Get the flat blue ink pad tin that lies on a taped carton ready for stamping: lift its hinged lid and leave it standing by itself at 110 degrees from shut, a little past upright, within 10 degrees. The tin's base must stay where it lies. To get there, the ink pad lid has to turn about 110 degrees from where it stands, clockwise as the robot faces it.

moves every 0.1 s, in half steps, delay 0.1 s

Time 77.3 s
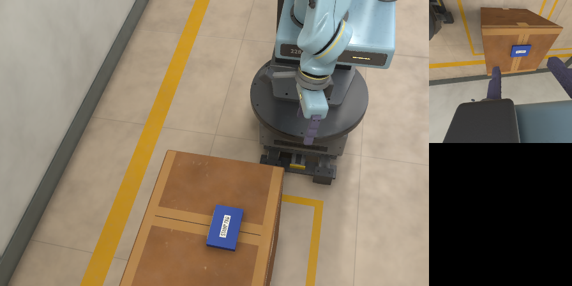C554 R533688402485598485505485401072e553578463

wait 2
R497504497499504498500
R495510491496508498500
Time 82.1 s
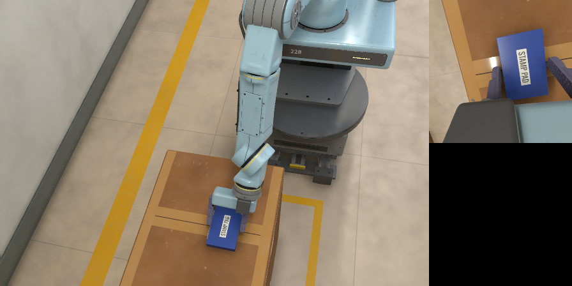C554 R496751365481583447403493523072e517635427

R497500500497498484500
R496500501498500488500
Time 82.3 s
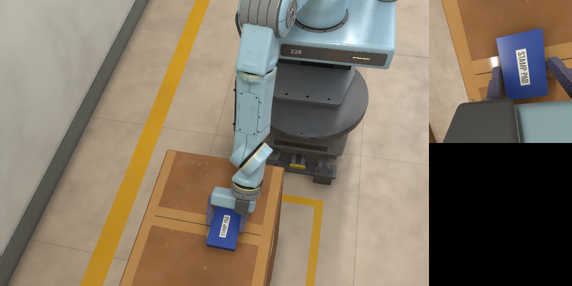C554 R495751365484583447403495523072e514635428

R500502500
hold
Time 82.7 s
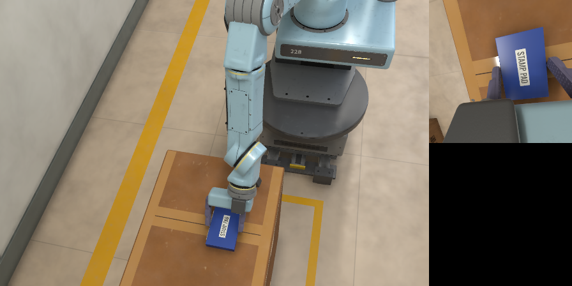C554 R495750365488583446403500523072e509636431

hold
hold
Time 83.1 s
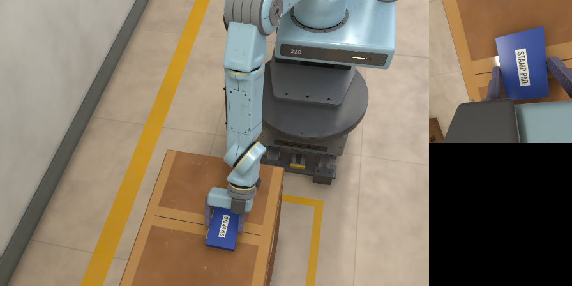C554 R495751365488583446403501523072e509636431

R500488500496500480500
R498482501492500472500
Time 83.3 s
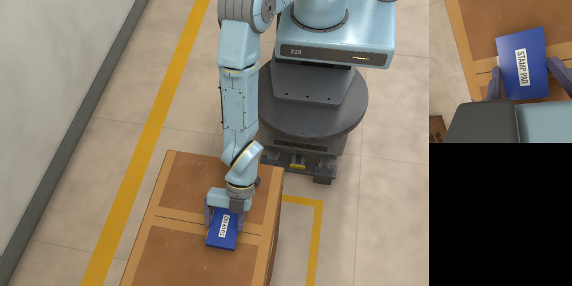C554 R495750365493583445403506523072e506636433

R496480501491500468500
R494478500493498464500
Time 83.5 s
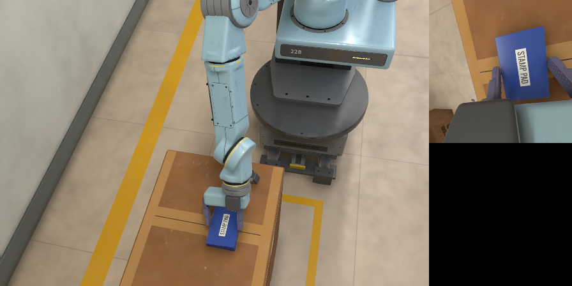C554 R495748365499583444404515523072e497638439

R493478501492498462500
R491478502490500464500
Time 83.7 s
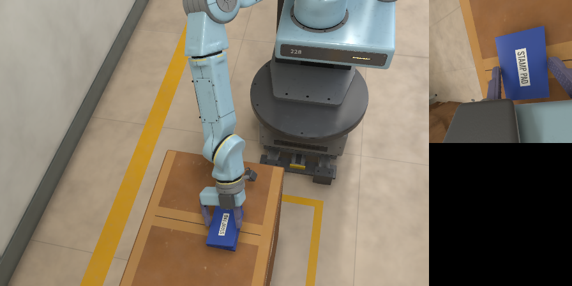C554 R494745365513580441407531522072e488641447

R491480502493500470500
R493486501496498477500
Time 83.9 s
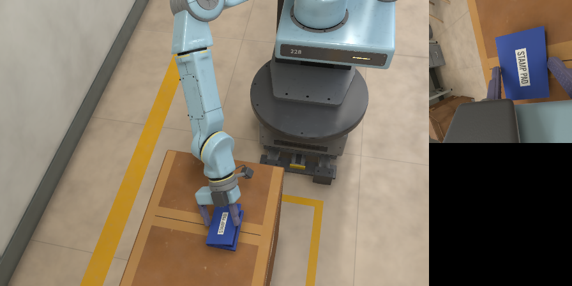C554 R493744365521576439411541521072e479648455

R497494500507494486500
R500498500518490493500
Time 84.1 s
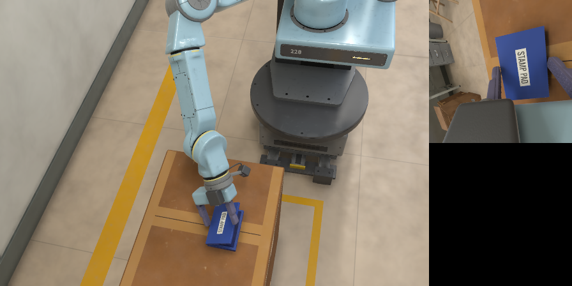C554 R493742365528573438415549520072e475652460

R502498499525484495500
R500500500529482494500
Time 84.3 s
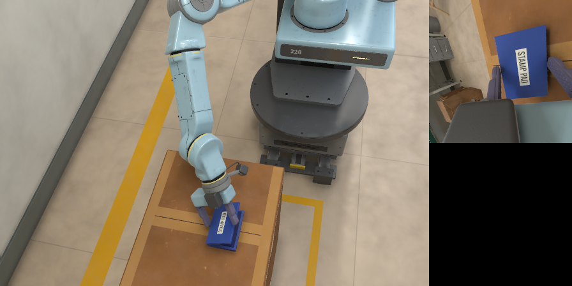C554 R493742365533577446416550520072e476652458

R502498499530482493500
R500498500530482493500
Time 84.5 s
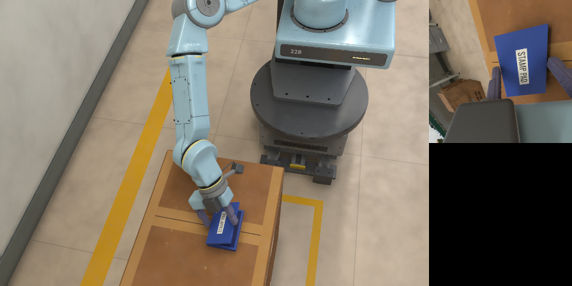C554 R493742365539582457416550519072e479651453

R498498501532482491500
R500498503531482490500
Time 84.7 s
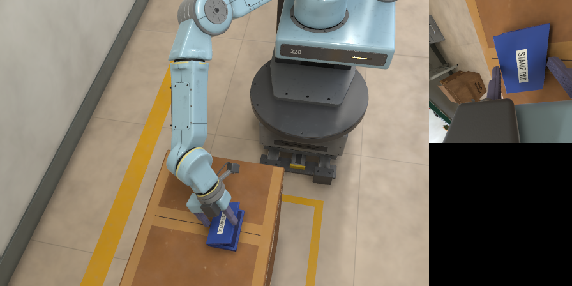C554 R492742365544585470416550520072e483652449

R501498502529482491500
R501498502526484494500
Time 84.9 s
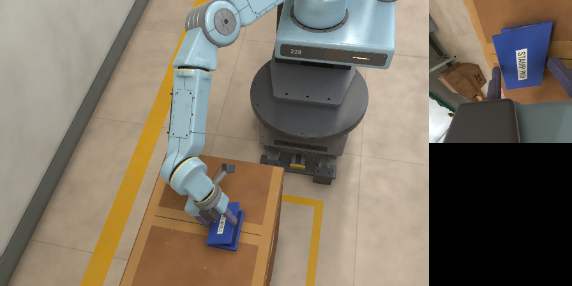C554 R492741366548586483416551520072e487656444

R501498502517490496500
R500498500
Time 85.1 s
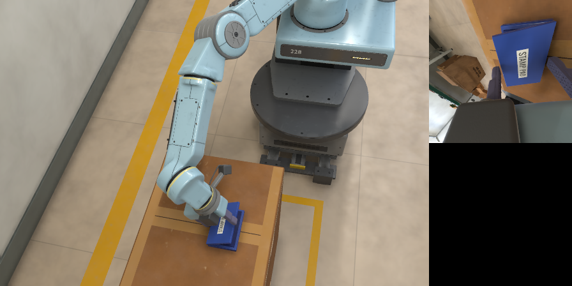C554 R492741366551586493416551520072e492660439

R500498500503498500500
hold
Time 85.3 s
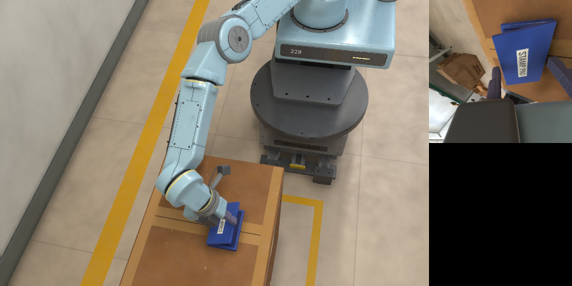C554 R492741366551586495416551520072e493662437

hold
hold
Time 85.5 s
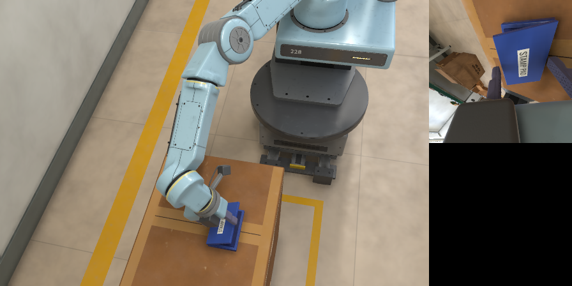C554 R492741366551586495416551520072e494662437

hold
R500500497496502508500
R503502495494506518500
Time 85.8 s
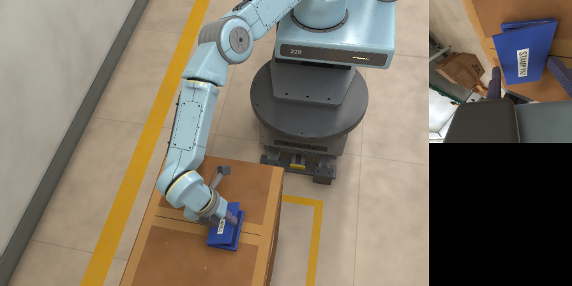C554 R492741366551586495416551520072e494662437

R505504496491508526500
R506508498490508532500
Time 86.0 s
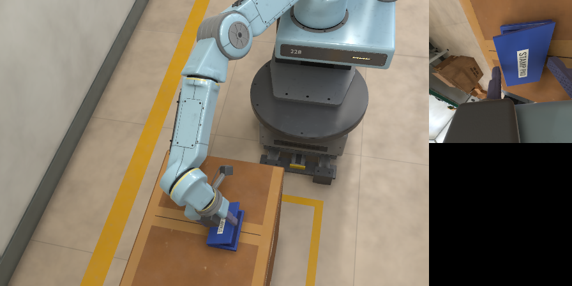C554 R492741365545589493413546520072e493658437

R506506498489506533500
R506506498487506534500
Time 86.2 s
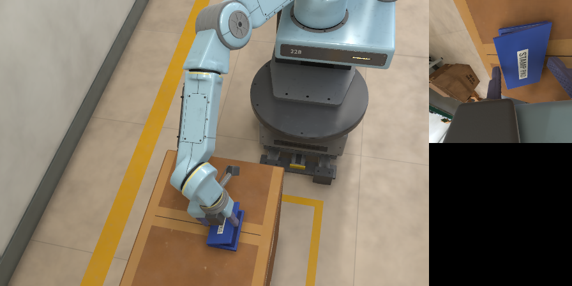C554 R493742365534593488409536521072e494651438

R503506500488506536500
R500506500488504536500
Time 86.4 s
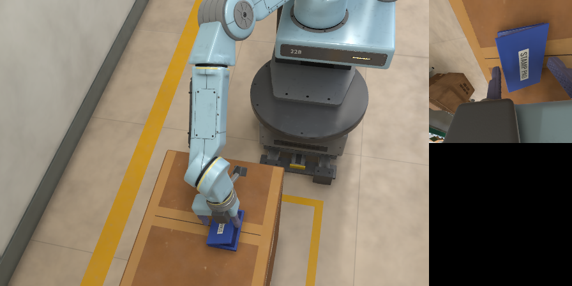C554 R494743365525596484406528522072e496645438

R500508500487502534500
R500510500487502534500
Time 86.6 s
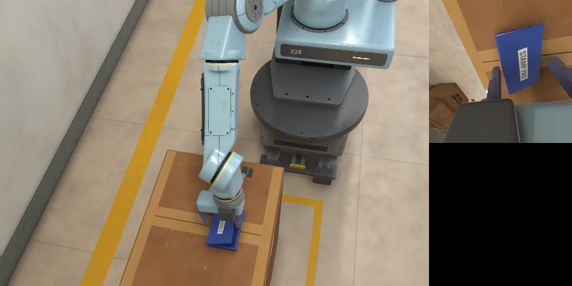C554 R494743365511597479404516523072e501639435

R500508500487500534500
R497508500487498534500
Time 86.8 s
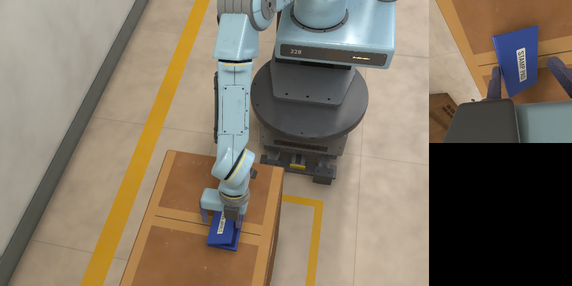C554 R494745365495596474403502523072e508634432

R496508501487498534500
R497508500489498533500
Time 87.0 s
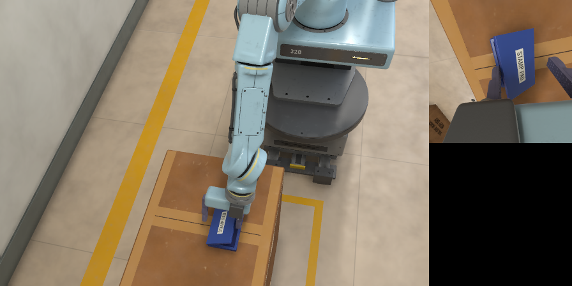C554 R494746365483594469403490522072e519632427

R496504501489498533500
R497502500487496534500
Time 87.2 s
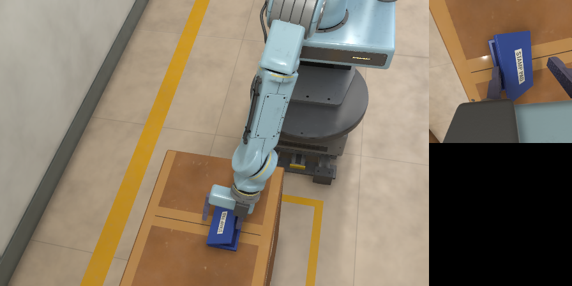C554 R493746365475591465404482522072e532632422

R497500500487494534500
R494498500489492533500
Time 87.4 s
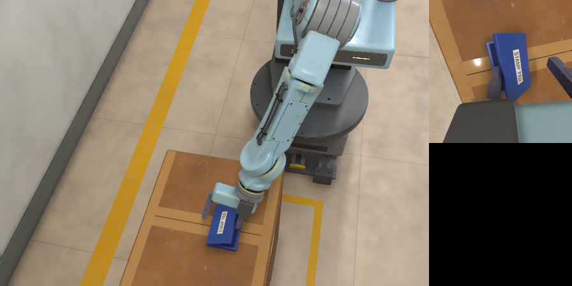C554 R493747366462583460408468522072e548636417

R492490499492496522500
R490482501498498510500
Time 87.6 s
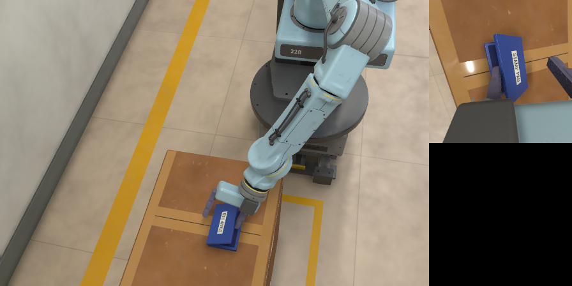C554 R492746366456578456410461521072e561643415

R483474504499500498500
R480472507498500488500
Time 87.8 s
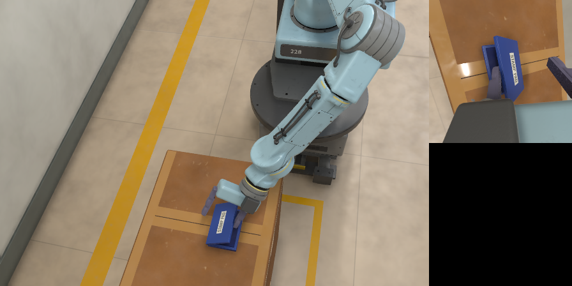C554 R491744366451574454413455520072e564644415

R474472506497500484500
R467472507497500484500
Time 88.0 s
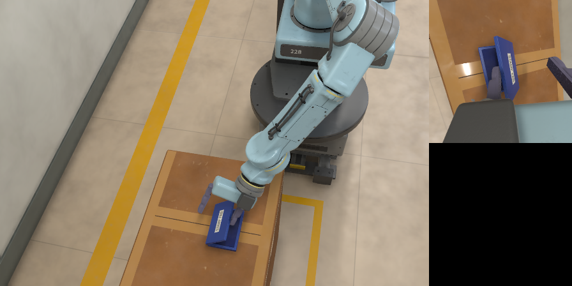C554 R489741366454575453411459521072e558639416

R465478508496500483500
R461480509497500481500
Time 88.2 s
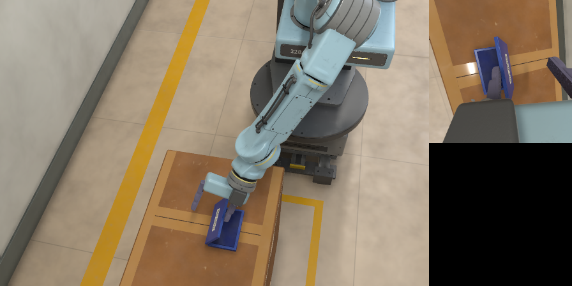C554 R486738367458577452409464521072e549633418

R460488508497500481500
R460494508496500483500
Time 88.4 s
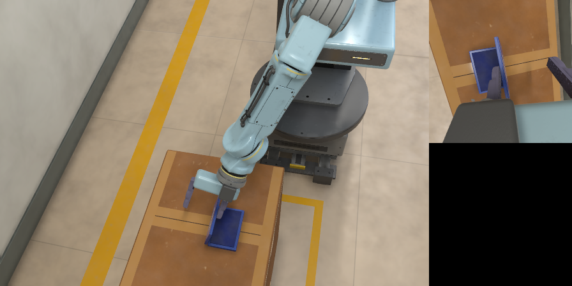C554 R482736368463579451407469522072e538628422

R462500508497500484500
R470504507497500487500
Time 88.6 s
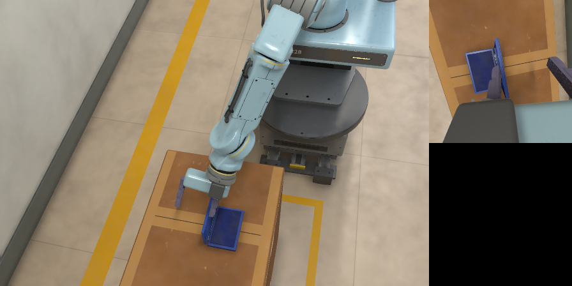C554 R477735369469581450405478522072e527626426

R475504505497500490500
R484504503499498493500
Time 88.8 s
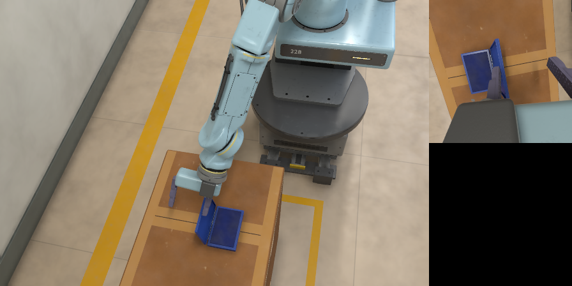C554 R473735370473582449404483523072e518626431

R491502502499498496500
R498500501499500498500
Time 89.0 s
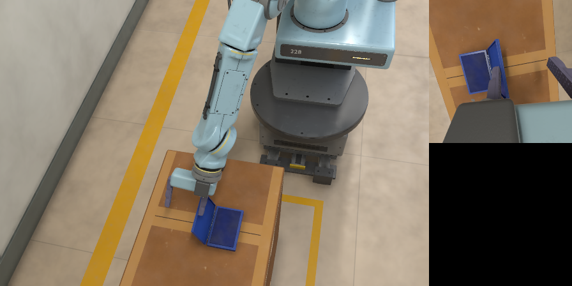C554 R471736370476582449404486522072e512626433

hold
hold
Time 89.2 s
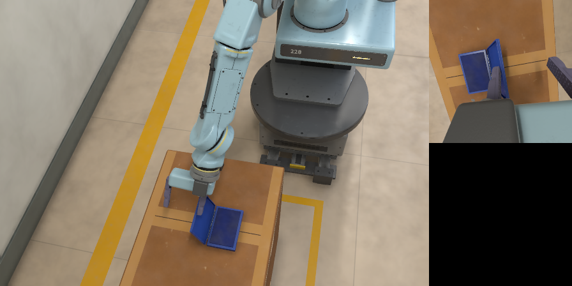C554 R471736370477582448403486522072e511626434

R508488504
R516476510500500497500
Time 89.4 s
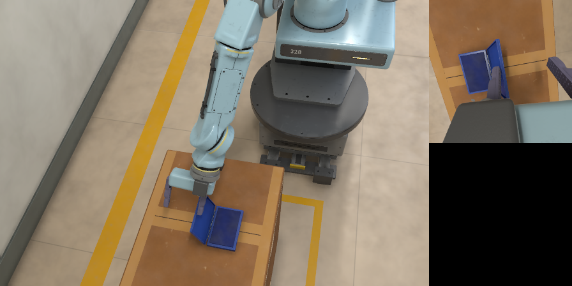C554 R471736370476582448403486522072e511626434

R525464526499500496500
R530462545498500494500
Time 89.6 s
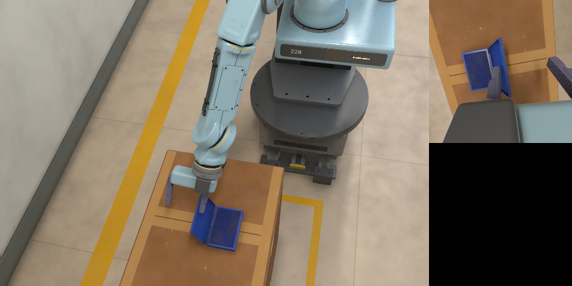C554 R473733371477582448403487522072e512623435

R536460558498500494500e528440521
R534466568500500494500
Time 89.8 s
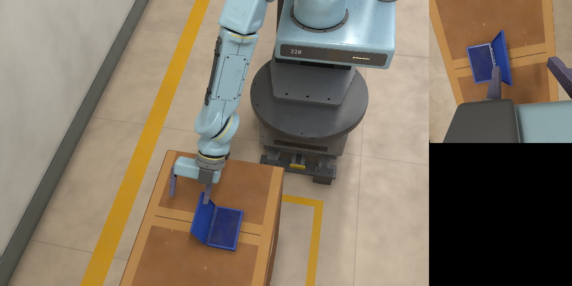C554 R476729375479582447403489522072e514617437

R535468570500500494500
R534468571499500493500
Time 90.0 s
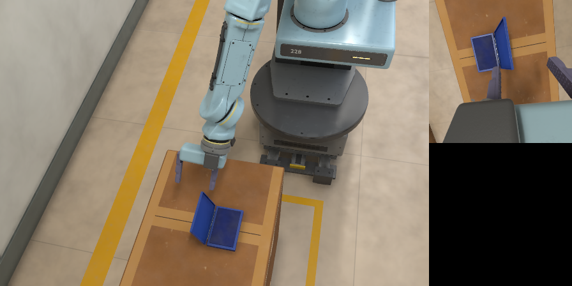C554 R480725383480583447403491523072e517611440

R529474556
R519482539
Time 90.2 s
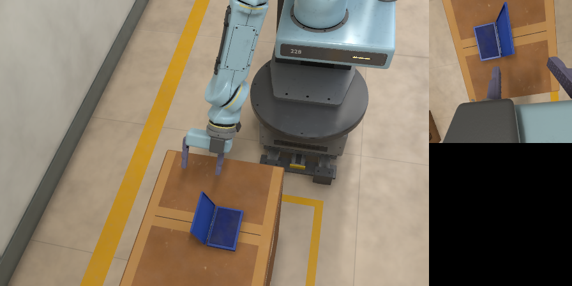C554 R484721391482583447403494523072e519605443

R513490518
hold
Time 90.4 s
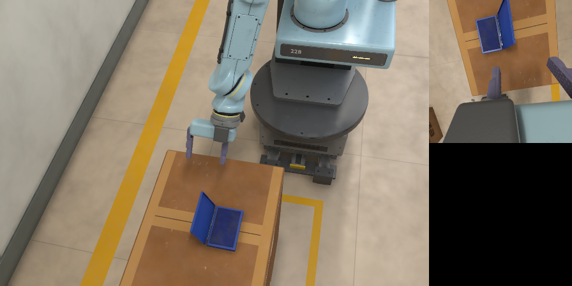C554 R487719395483583447403494523072e520602445

R500500500
R500500500499500498500
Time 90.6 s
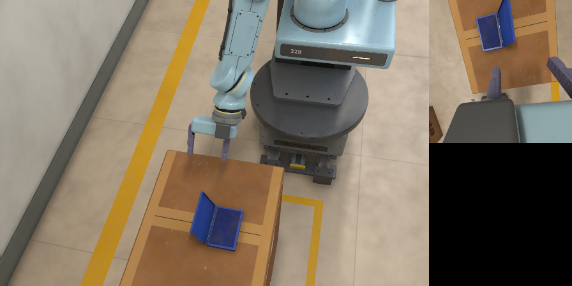C554 R487719396483583447403494523072e521601446

R500500500
hold
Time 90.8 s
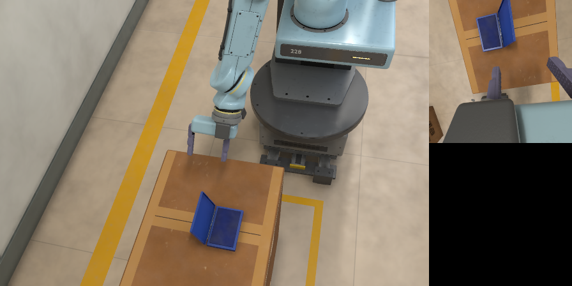C554 R487718396483583447403495523072e520601446

hold
hold
